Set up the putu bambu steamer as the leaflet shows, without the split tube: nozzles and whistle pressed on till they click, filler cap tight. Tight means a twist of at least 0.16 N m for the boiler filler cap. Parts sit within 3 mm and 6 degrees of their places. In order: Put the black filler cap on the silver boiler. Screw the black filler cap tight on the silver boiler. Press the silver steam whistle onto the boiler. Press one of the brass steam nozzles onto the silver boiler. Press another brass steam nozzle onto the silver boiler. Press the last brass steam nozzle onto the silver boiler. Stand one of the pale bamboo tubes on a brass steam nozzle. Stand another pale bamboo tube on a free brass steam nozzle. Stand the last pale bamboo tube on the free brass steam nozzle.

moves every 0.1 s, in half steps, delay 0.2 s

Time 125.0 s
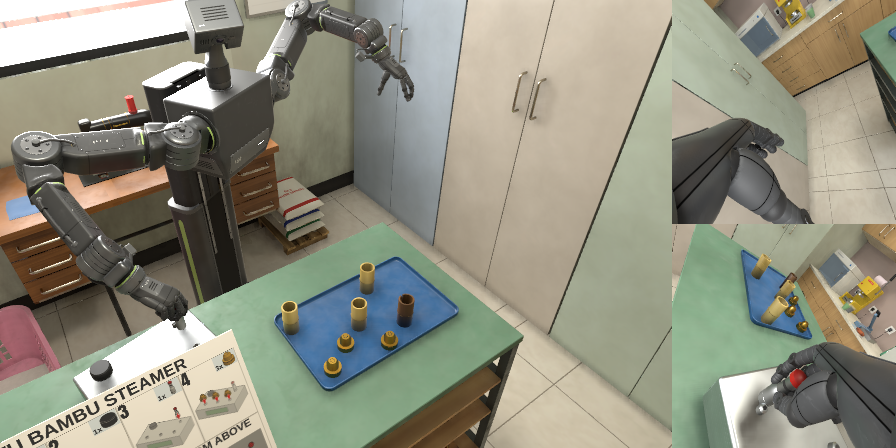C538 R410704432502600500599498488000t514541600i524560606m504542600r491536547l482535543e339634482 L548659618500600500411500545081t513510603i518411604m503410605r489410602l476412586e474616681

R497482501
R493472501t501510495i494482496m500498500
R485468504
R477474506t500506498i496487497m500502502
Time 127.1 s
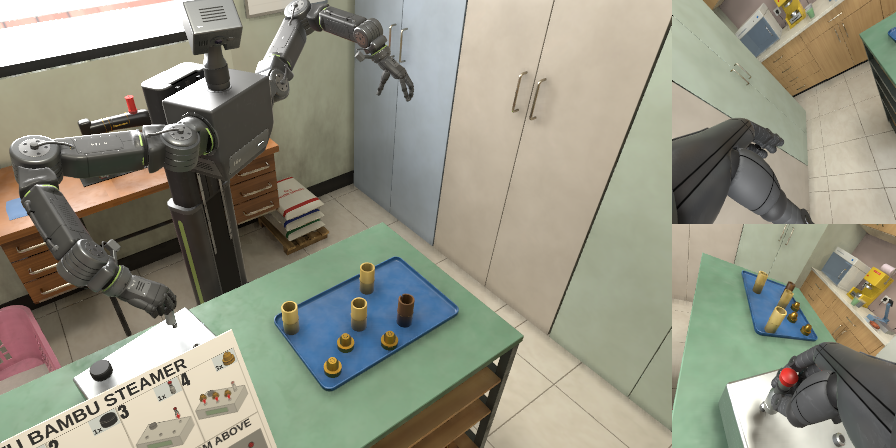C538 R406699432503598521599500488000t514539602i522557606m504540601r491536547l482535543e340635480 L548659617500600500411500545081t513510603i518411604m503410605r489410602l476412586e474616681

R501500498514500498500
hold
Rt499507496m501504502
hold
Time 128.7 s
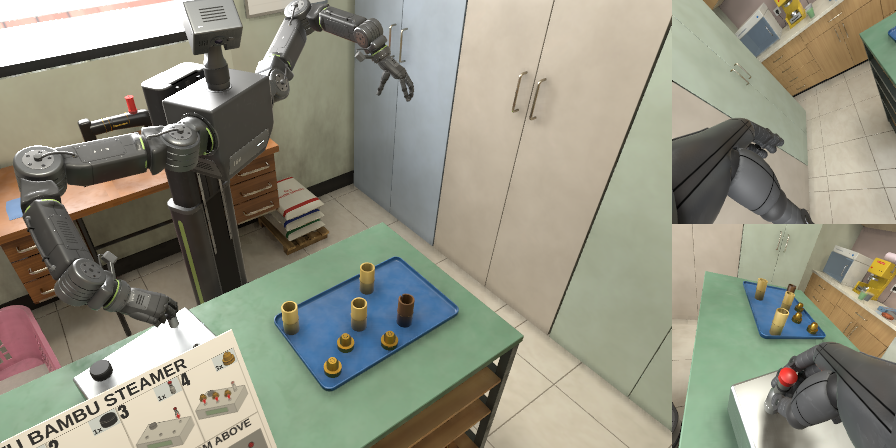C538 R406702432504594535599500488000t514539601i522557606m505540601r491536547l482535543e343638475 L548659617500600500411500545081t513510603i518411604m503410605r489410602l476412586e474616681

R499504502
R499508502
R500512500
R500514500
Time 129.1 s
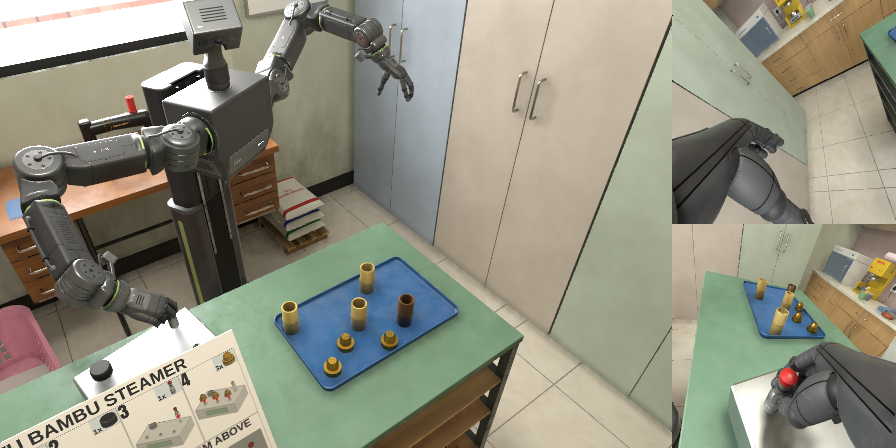C538 R406702432504594535599500488000t514539601i522556607m504540602r491536547l482535543e343638475 L548659617500600500411500545081t513510603i518411604m503410605r489410602l476412586e474616681

R500516500
R498518499t501509496i497487496m500502501
Rt501511495i497486496m500502502
Rt501513494i497485496m500501502
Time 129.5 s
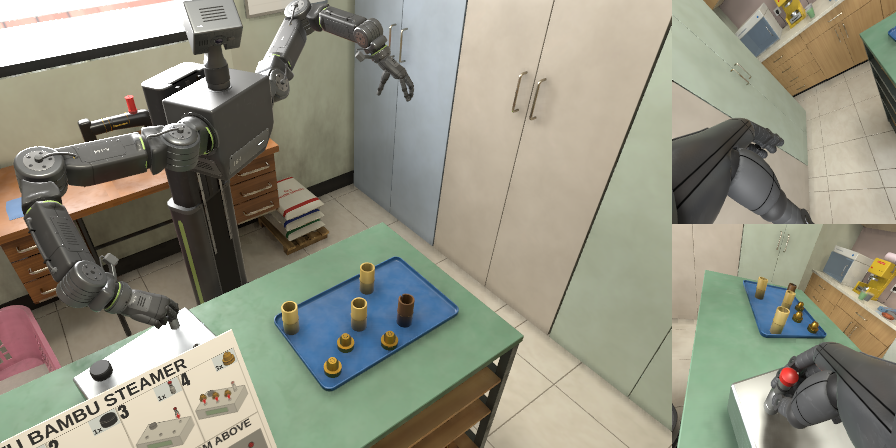C538 R407704432504594535599500488000t514539601i522556607m504540601r491536547l482535543e343639474 L548659617500600500411500545081t513510603i518411604m503410605r489410602l476412586e474616681

Ri496484495m500499500
R497516501i495484495
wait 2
R498510499t500506497i497492498
R498504499t501500500i501500500
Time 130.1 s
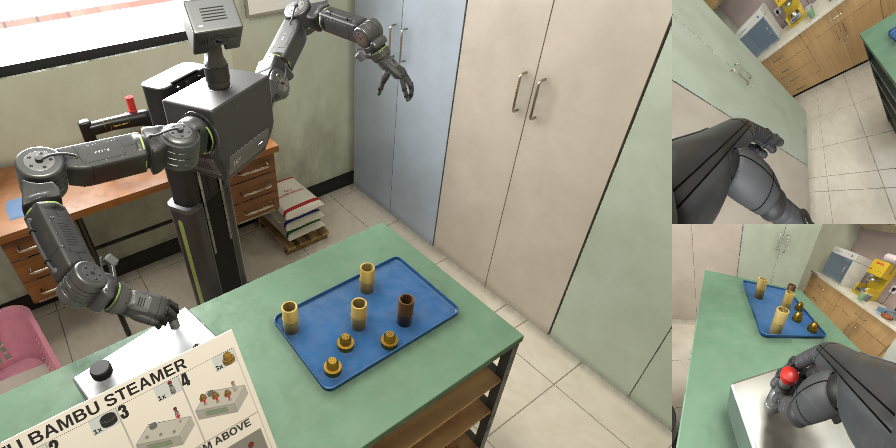C538 R407704432505594534599499488000t514540601i523556606m504539600r491536547l482535543e343639474 L548659617500600500411500545081t513510603i518411604m503410605r489410602l476412586e474616681

R498500499t500499500i500501500m500501500
R498496499t500498500i500501500m500502500
R500494500t499498500i499502500m500503500
R503494499t499497500i500502499m500504500
R507494499t499488502i499506499m500513503r500500502l500500502
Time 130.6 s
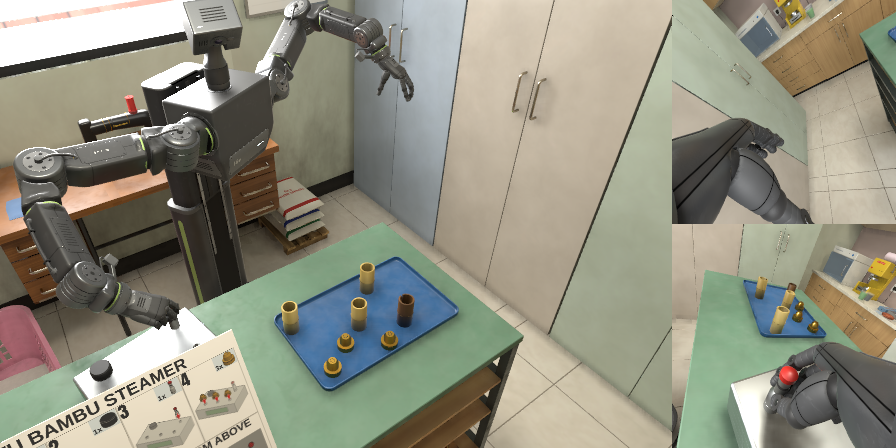C538 R407704432504594535599500488000t515538601i524558607m504540600r491536547l482535543e343639474 L548659617500600500411500545081t513510603i518411604m503410605r489410602l476412586e474616681

R509494500t498480503i498511498m500519504r500499503l500499502
R513494500t499477503i497512499m501527505r500497504l500498505
R514490503t499483502i497506500m501528504r500499505l500499503
R512474504t500490500i498501500
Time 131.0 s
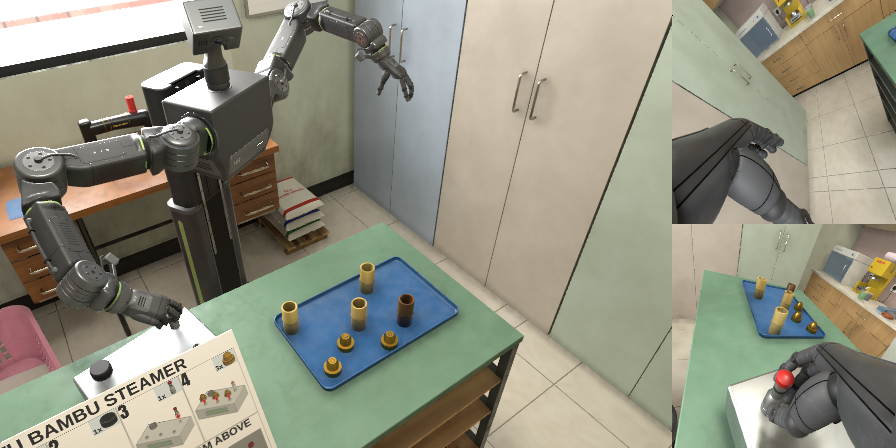C538 R407703431504594535599500488021t513524604i522566605m504550601r491535549l482534544e344638474 L547659617500600500411500545081t513510603i518411604m503410605r489410602l476412586e474616681

R508452502t500495500m501504500r500500503l501500501
R515426501m500496500r500500502l501500501
R533410501498502499500i500499500
R570424503496504500500r500500501l500500501
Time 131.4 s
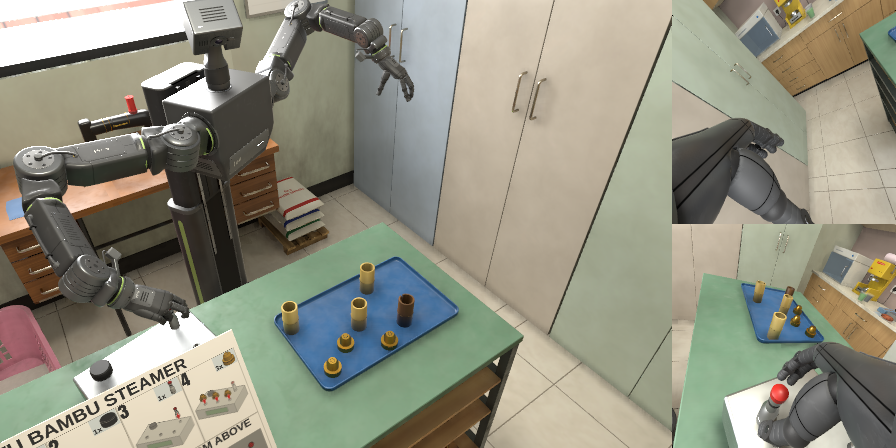C538 R409698431504594535599500488047t513511604i520569605m505573605r492534554l482533548e344638474 L548659617500600500411500545081t513510603i518411604m503410605r489410602l476412586e474616681

R603452504491506500500r500500501l500500501e531484469
R629488506490506502500l500500501
R638510506488506501500l500500501
R642522506488506501500
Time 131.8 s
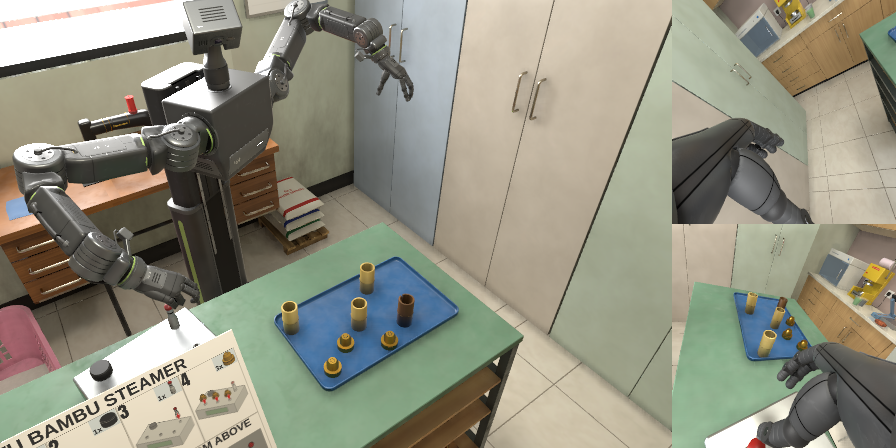C538 R421687431504595532599501486046t513510605i520569605m505569605r492534555l482533549e346635473 L547659617500600500411500545081t513510603i518411604m503410605r489410602l476412586e474616681

R642524506487506500500
R641526508487506498500
R641526508487506498500
R641526508487506500500
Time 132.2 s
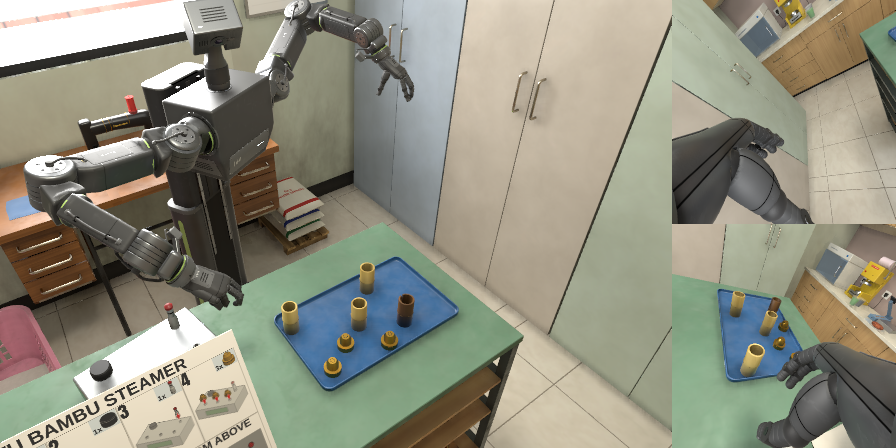C538 R443690431503597526599501483046t513510605i520569605m505569605r492534555l482533549e356636463 L548659617500600500411500545081t513510603i518411604m503410605r489410602l476412586e474616681

R642526506487506500500
R642524506487508500500
R640524505487508500500
R642522506487508500500
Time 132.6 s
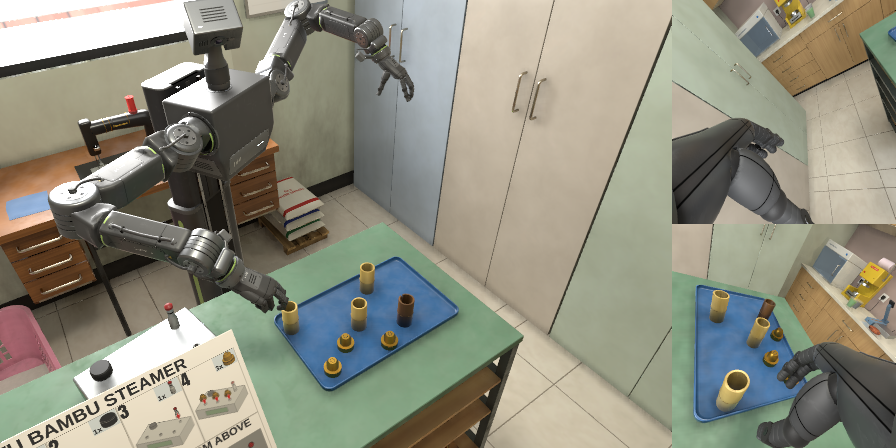C538 R466695432503598519598501480046t513510605i520569605m505569605r492534555l482533549e370646452 L548659617500600500411500545081t513510603i518411604m503410605r489410602l476412586e474616681

R643522504486506502500
R643522504486506502500e640556489
R643522504486506502500
R642522506486506502500
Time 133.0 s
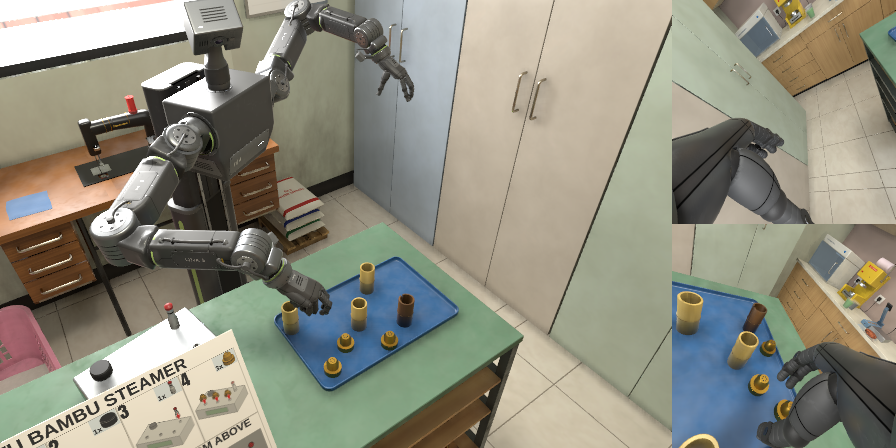C538 R489699432502599513597501476046t513510605i520569605m505569605r492534555l482533549e390659446 L548659617500600500411500545081t513510603i518411604m503410605r489410602l476412586e474616681

R640522505486506502500
R638522506486506502500
R631522505486506502500
R609522505486504502500
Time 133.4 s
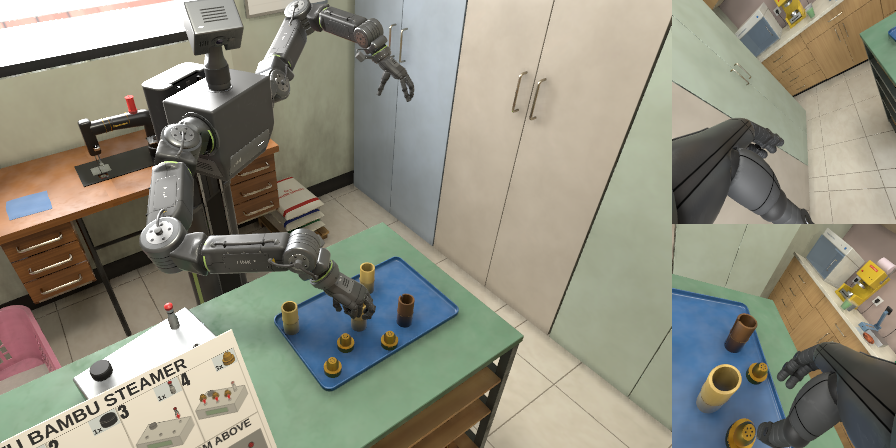C538 R512703432501600507596501473046t513510605i520569605m505569605r492534555l482533549e413666447 L548659617500600500411500545081t513510603i518411604m503410605r489410602l476412586e474616681

R582520505
R548514502
hold
hold
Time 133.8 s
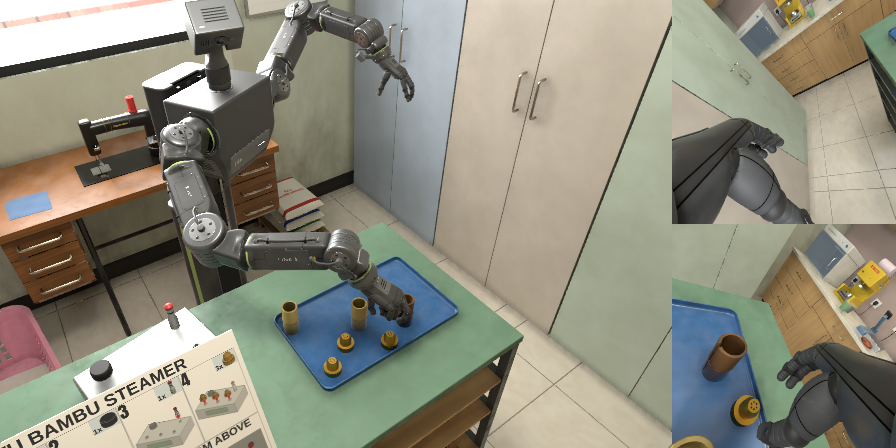C538 R530706432499600502596501471046t513510605i520569605m505569605r492534555l482533549e433668453 L548659617500600500411500545081t513510603i518411604m503410605r489410602l476412586e474616681

hold
hold
hold
R497520501
R498542499
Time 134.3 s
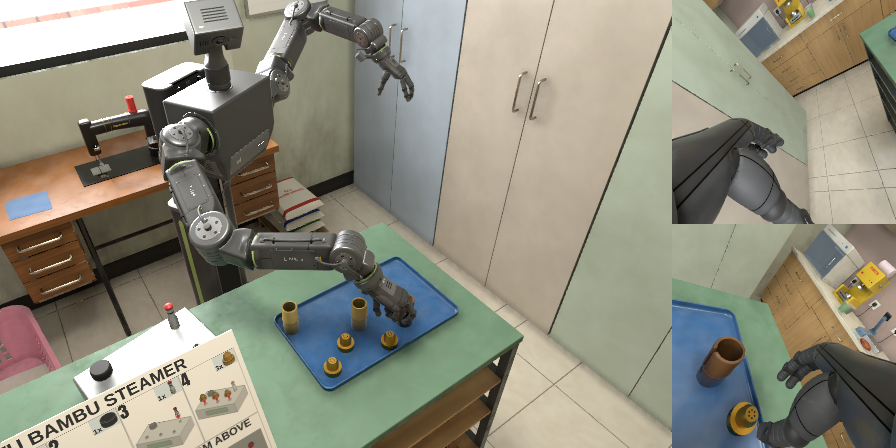C538 R531707432500600500596500471046t513510605i520569605m505569605r492534555l482533549e436668454 L548659617500600500411500545081t513510603i518411604m503410605r489410602l476412586e474616681

R496570498
R496584498
R496580498
R497564501
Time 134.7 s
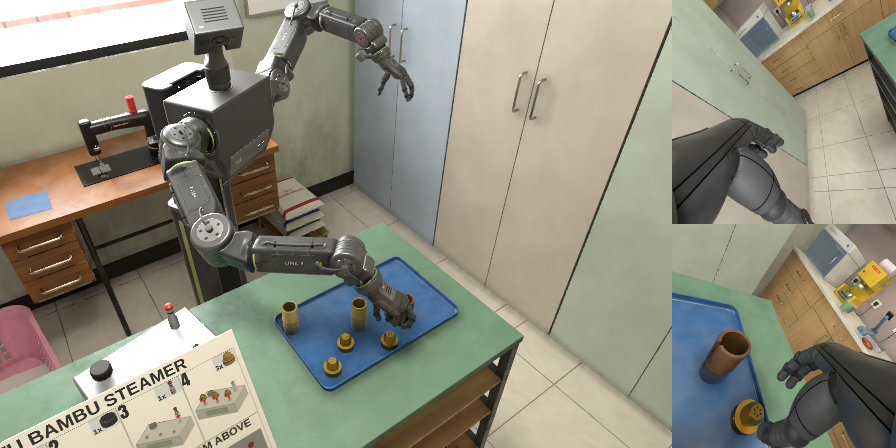C538 R531711432500600500596500471046t513510605i520569605m505569605r492534555l482533549e436670455 L548659617500600500411500545081t513510603i518411604m503410605r489410602l476412586e474616681

R497538501
R497518501
hold
hold
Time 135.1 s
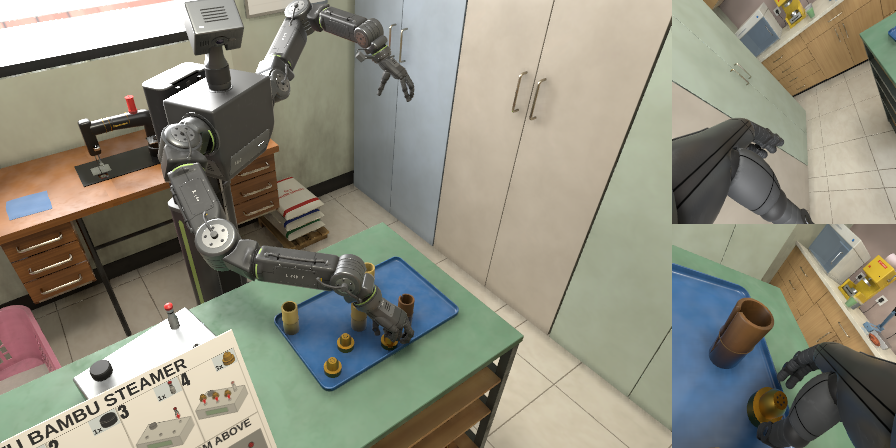C538 R531724432500600500596500471046t513510605i520569605m505569605r492534555l482533549e437675457 L548659617500600500411500545081t513510603i518411604m503410605r489410602l476412586e474616681

hold
Rt500503500i500497500m500497500
Rt500505500i500495500m500495500
Ri500495500
Rt500505500i500495500m500495500
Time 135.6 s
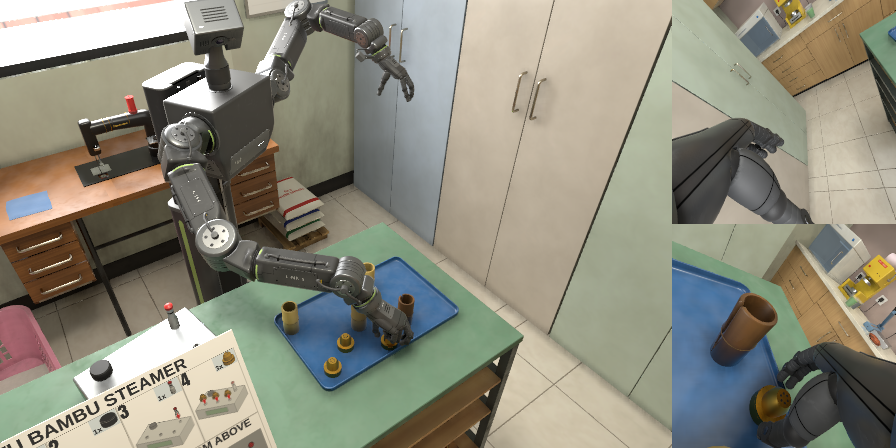C538 R531725432500600500596500471043t513511605i520567605m505568605r492534555l482533549e437675457 L548659617500600500411500545081t513510603i518411604m503410605r489410602l476412586e474616681

Rt500504500i500496500m500495500
Rt499504500i500496500m500495500
Rt499504500i500496500m500495500
Rt500504500i500496500m500495500
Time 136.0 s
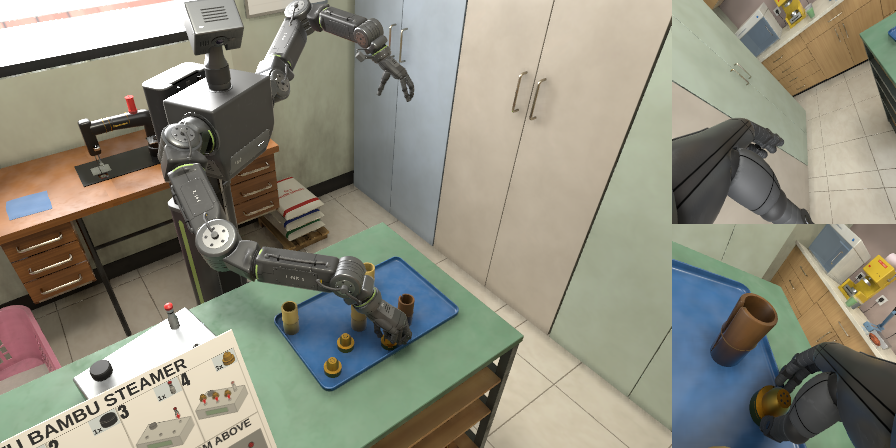C538 R531725432500600500596500471032t513517605i520561605m505561605r492534555l482533549e437675457 L548659617500600500411500545081t513510603i518411604m503410605r489410602l476412586e474616681

Rt500505500i500496500m500495500
Rt500505500i500496500m500495500
Rt500500499i500496500m500497500
Rt500502499i500499500m500499499
Rt501514496i499495498m500494497r500500499
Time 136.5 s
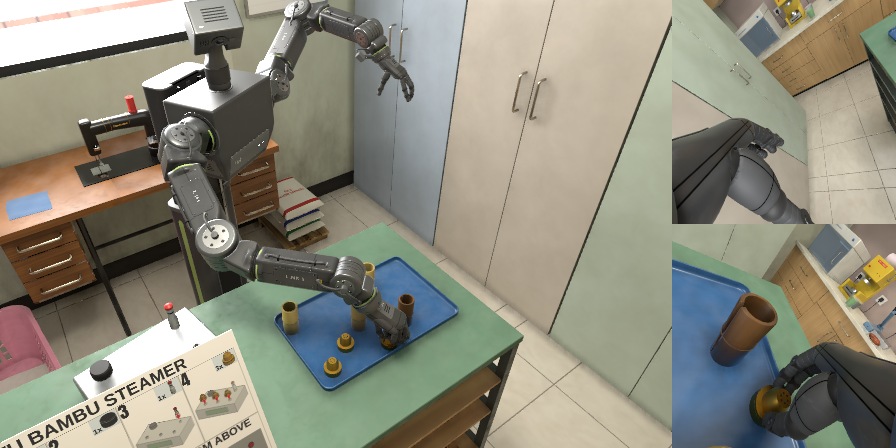C538 R531725432500600500596500471023t513520605i520557605m505556605r492534555l482533549e437675457 L548659617500600500411500545081t513510603i518411604m503410605r489410602l476412586e474616681

Rt503527491i499491497m500489495r500500497l501500498
R497496501t504534486i498486495m499485493
R497478501
R494458499t503530487i498485495r500500498l501500498
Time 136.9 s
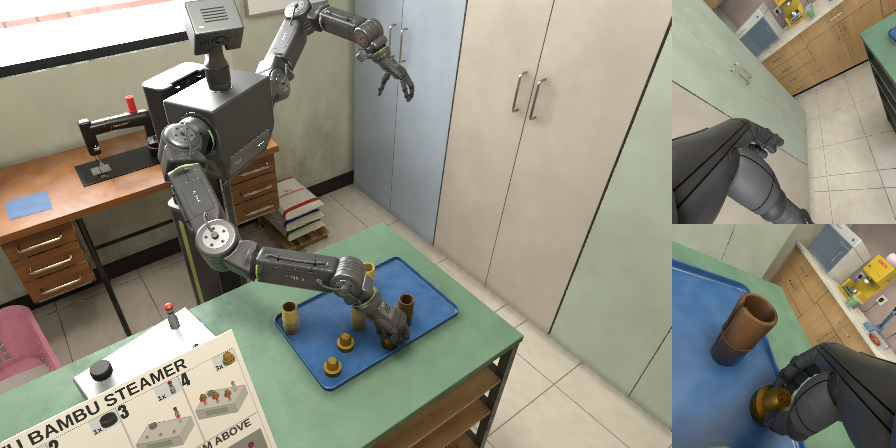C538 R531725432500600500596500471020t513523604i520555605m505555605r492534554l482533549e437675457 L548659617500600500411500545081t513510603i518411604m503410605r489410602l476412586e474616681

R475434496m501485493r500500498e474470476
R449420490r500500498l500500498
R416424485500498500500
R390438479r500500498l500500498
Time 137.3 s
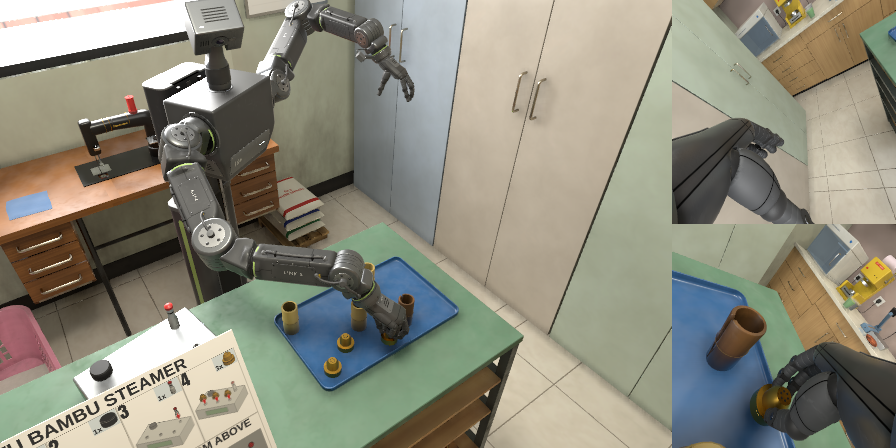C538 R530718431500600500596500471018t513524604i521555605m504555605r492534551l483533546e435673456 L548659617500600500411500545081t513510603i518411604m503410605r489410602l476412586e474616681

R374454475500496500500
R365466475
R363470474502496501500i496484494r500501498l500501499
R363472474
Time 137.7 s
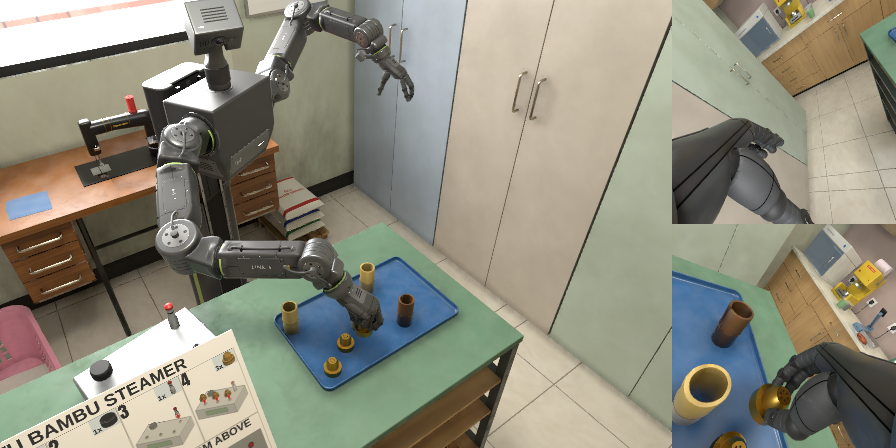C538 R513709428500600499596499472018t513524604i521555605m506555605r492534549l482533544e419669449 L548659617500600500411500545081t513510603i518411604m503410605r489410602l476412586e474616681

R363472474502496501500
R363472474
R363472474502496501500
R364472473
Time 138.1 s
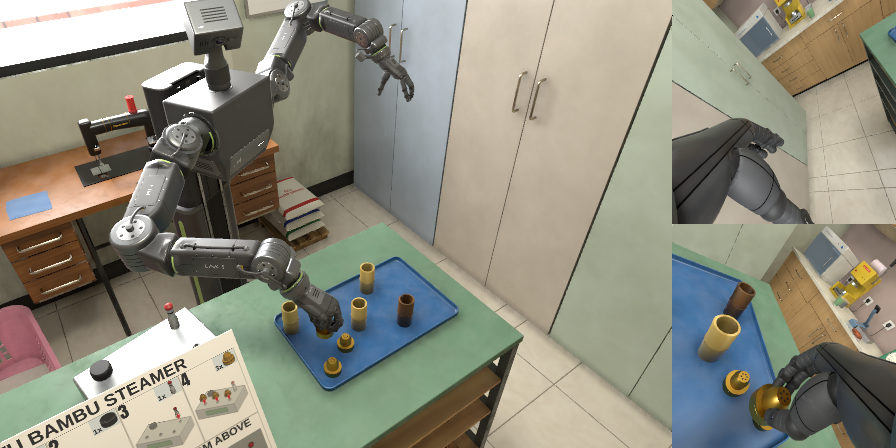C538 R491704424501600499596499474019t513524604i520556605m505555605r492535548l482534544e398663446 L548659617500600500411500545081t513510603i518411604m503410605r489410602l476412586e474616681

R364474468
R367476463
R368480456
R369482448
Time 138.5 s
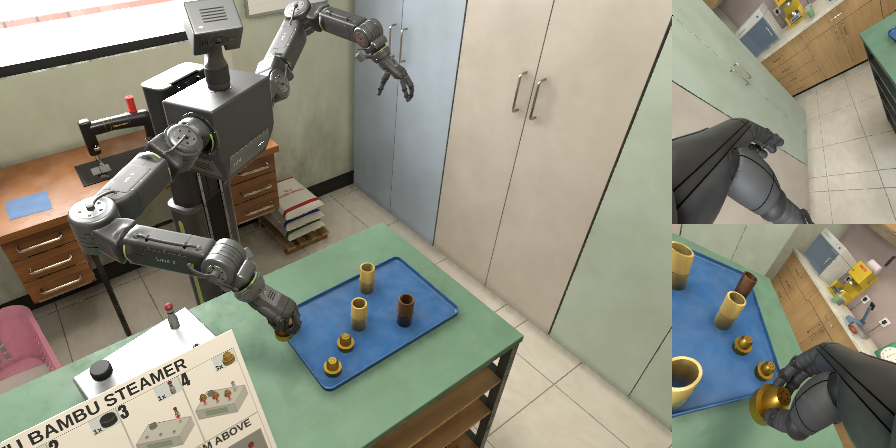C538 R470700420500600500597500475019t513524604i520556605m505555605r492535548l482534544e379653449 L548659617500600500411500545081t513510603i518411604m503410605r489410602l476412586e474616681

R372486443e437454536
R375486438500502500500
R376488436500504500500
R376490436
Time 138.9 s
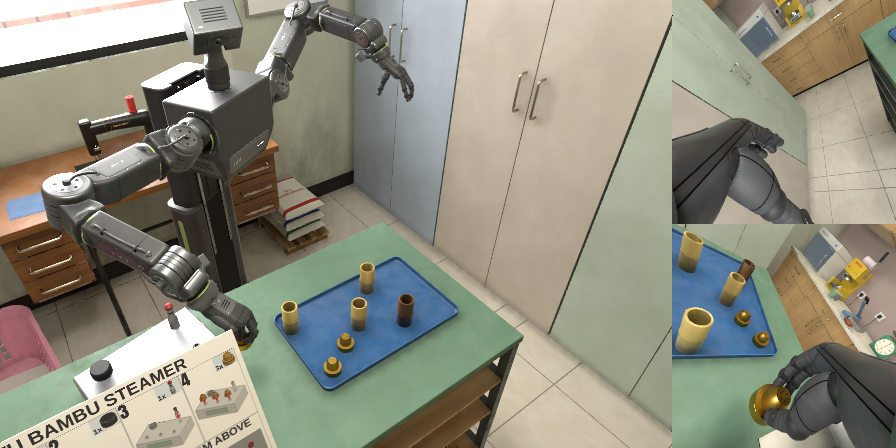C538 R449698411500600500597500475019t513524604i520556605m506555605r492535548l482534544e366642455 L548659617500600500411500545081t513510603i518411604m503410605r489410602l476412586e474616681

R376490436499504502500
R377488437
R377488437499504502500
R377490437
